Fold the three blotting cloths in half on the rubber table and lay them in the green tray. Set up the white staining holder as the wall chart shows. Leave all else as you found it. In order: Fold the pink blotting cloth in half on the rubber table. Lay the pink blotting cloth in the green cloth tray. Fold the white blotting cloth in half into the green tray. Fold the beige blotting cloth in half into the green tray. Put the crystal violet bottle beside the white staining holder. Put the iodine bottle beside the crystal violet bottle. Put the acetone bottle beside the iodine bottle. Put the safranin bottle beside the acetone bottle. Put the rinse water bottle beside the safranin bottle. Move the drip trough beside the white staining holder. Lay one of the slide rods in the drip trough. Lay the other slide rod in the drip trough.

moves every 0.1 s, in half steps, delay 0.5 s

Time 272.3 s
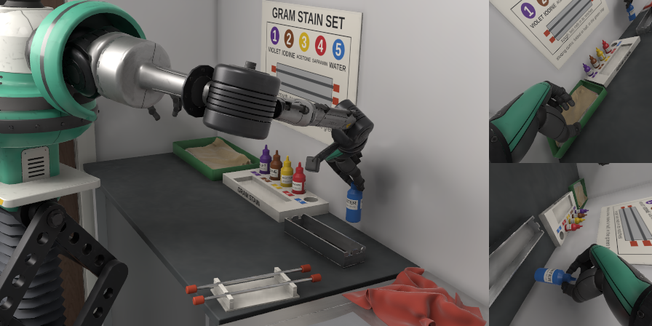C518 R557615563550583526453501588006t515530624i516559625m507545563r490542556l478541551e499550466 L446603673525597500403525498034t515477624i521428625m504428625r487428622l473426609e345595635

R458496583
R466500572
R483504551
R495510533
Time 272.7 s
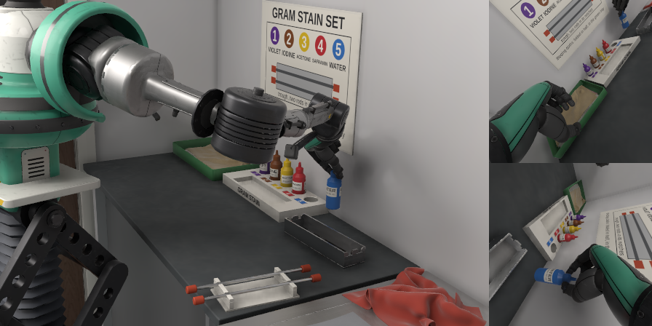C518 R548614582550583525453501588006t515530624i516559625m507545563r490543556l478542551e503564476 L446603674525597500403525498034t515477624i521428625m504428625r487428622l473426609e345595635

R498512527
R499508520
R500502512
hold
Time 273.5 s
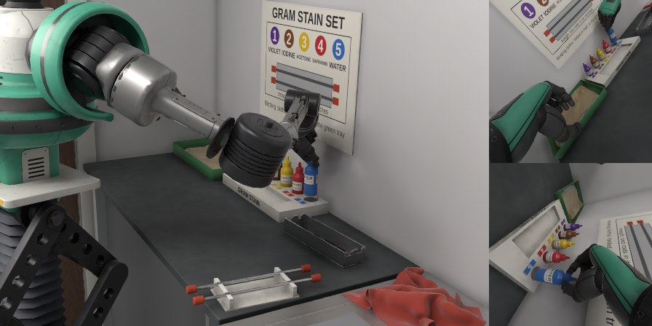C518 R540617603550583525454501589006t515530624i516559625m507545563r490543556l478542551e505575491 L446603674525597500403525498034t515477624i521428625m504428625r487428622l473426609e345595635

R503514504500500502500
R503514504
R502512502
R500510500
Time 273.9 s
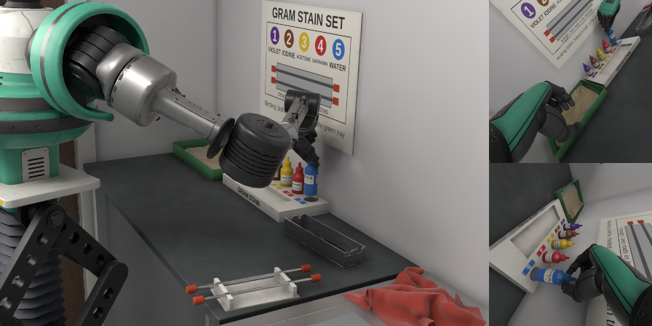C518 R540617603550583525453501589006t515530624i516559625m507545563r490543556l478542551e505575491 L446603674525597500403525498034t515477624i521428625m504428625r487428622l473426609e345595635

R500508498
R500508498
R500512500t502514496
R500514500
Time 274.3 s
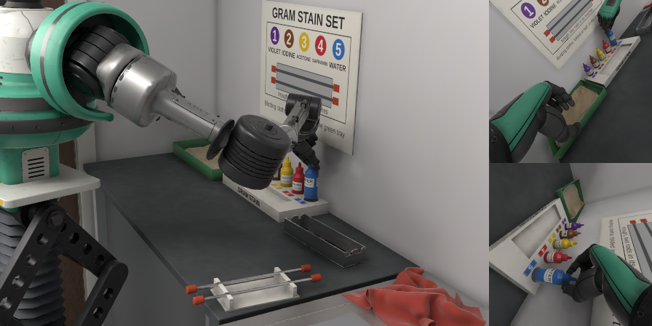C518 R540619604550583525453501589006t515530624i516559625m507545563r490543556l478542551e504576492 L446603674525597500403525498034t515477624i521428625m504428625r487428622l473426609e345595635

R500516500
R500514500
R498512500
R498508500
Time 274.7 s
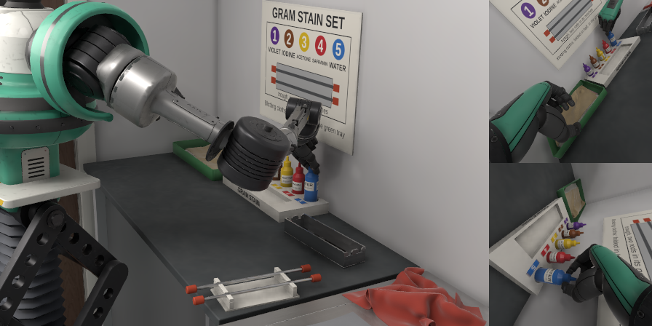C518 R540622604550583525454501589006t515530624i516559625m507545563r490543556l478542551e504577492 L446603674525597500403525498034t515477624i521428625m504428625r487428622l473426609e345595635

hold
hold
hold
Rt501507498i501494498
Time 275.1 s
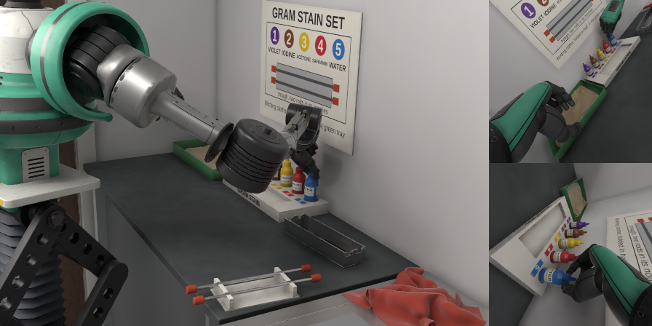C518 R540625604549583525453501589006t515530624i516559625m507545563r490543556l478542551e504578493 L446603674525597500403525498034t515477624i521428625m504428625r487428622l473426609e345595635

Rt499500500i500499500
Rt500499500i500501500
R500500500t500498500i500501500
Rt501498500i500502500
Rt500497500i499502500
Rt500494500i499509500m500498503r500498504l501498502
Rt500496500m500497505l500499503
Rt500498500i500506500m500499507r500498507l501498505
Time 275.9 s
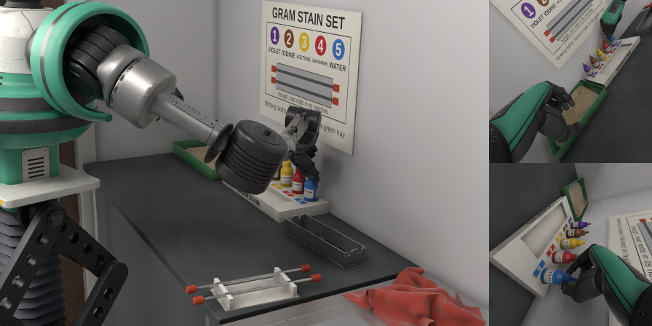C518 R540626604550583525453501589009t515529624i516560625m507545563r490543556l478542551e503578493 L446603674525597500403525498034t515477624i521428625m504428625r487428622l473426609e345595635

Rl500499504
Rm500500503r500500504
Rm499500502r500500502l500500502
Rm499500502r500500502
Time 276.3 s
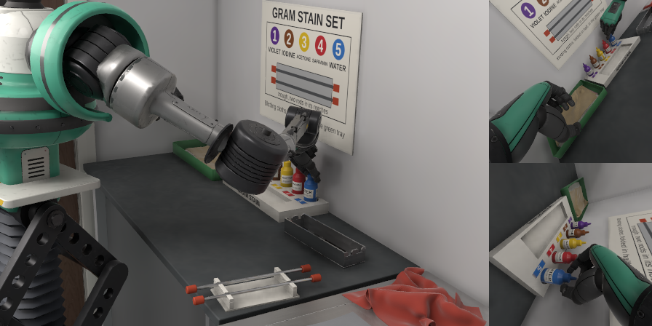C518 R540626604550583525453501589017t515523624i515568625m507543566r490541559l478541553e503578493 L446603674525597500403525498034t515477624i521428625m504428625r487428622l473426609e345595635

Rm500500502r500500502l500500502
Rm500500502
R495492497m500501502l501500501
R487478492
R478462487t500496501i500504500
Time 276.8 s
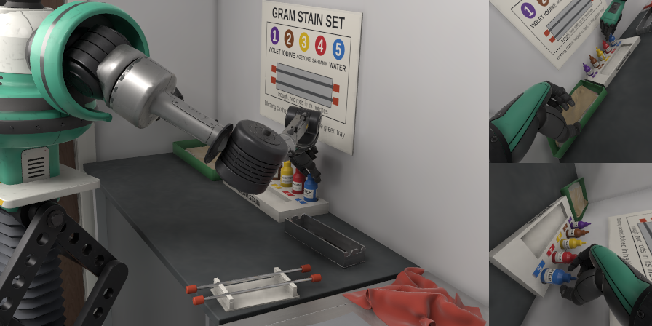C518 R540626604550583525453501589018t515523624i515570626m506543572r490541565l478540558e503578493 L446603674525597500403525498034t515477624i521428625m504428625r487428622l473426609e345595635

R469452484
R471454478501508504500t500495500i500505500l500499500
R480468471503520510500t500496500i500504500
R485480468504530514500i500503500
R487484466504534516500t500496500i500504500
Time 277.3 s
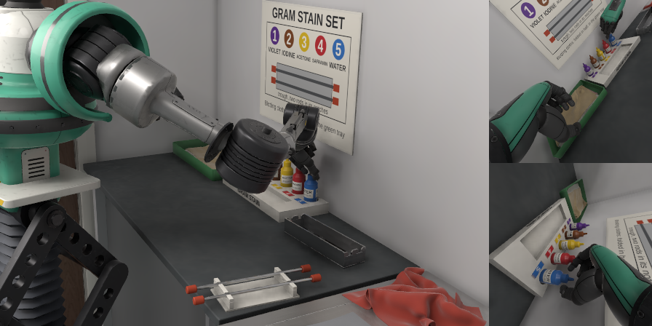C518 R538622603550583525453501589020t515522624i515571626m506543574r490541566l479540559e504577490 L446603674525597500403525498034t515477624i521428625m504428625r487428622l473426609e345595635

R487484464505534518500t500496500i500504500
R487484464505534518500t500495500i500505500
R487484464504534516500i500503500
R487484464504536516500t500495500i500505500
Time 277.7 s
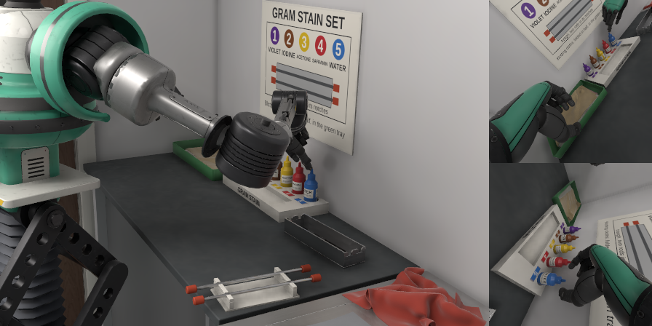C518 R533615597548585521465497594028t515517625i515577626m506543574r490541566l479539559e503572483 L446603674525597500403525498034t515477624i521428625m504428625r487428622l473426609e345595635

R490486473504528512500
R496492486501514506500
hold
hold
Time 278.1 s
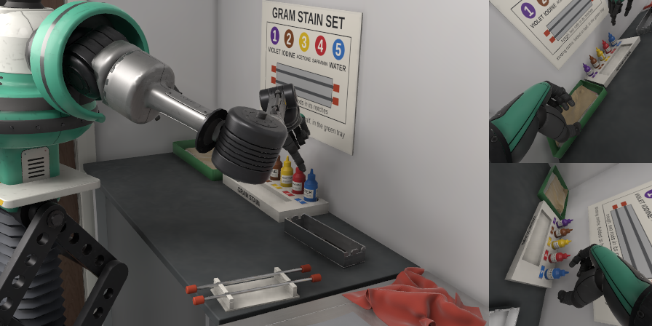C518 R530611589542590513490491599036t515512625i515582626m506543574r490541566l479539559e502568476 L446603674525597500403525498034t515477624i521428625m504428625r487428622l473426609e345595635

hold
Rt500499500i500501500m500500501
Rt500495500i501506500m500501511r500500503l500500501
Rt500488500i503513500m498511532r499501525l501498514
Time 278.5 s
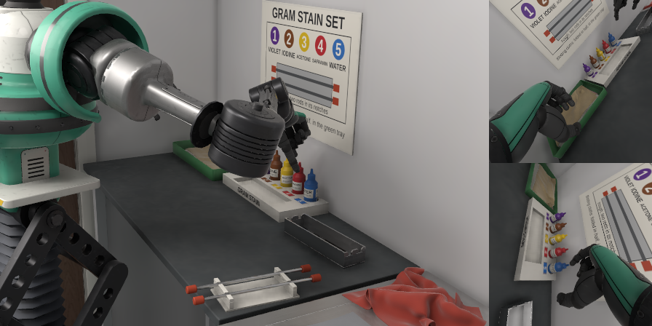C518 R529610585539592509503489599041t515509625i515585626m506543574r490541566l479539559e501565473 L446603674525597500403525498034t515477624i521428625m504428625r487428622l473426609e345595635

Rt500483499i505514500m498539546r497526550l499510538
Rt500485498i505513498m498559536r496558549l494542546
Rm500550516r499558528l492564527
Ri501503499m500523502r501534507l492552504
Rm500509500r501514498l499524494
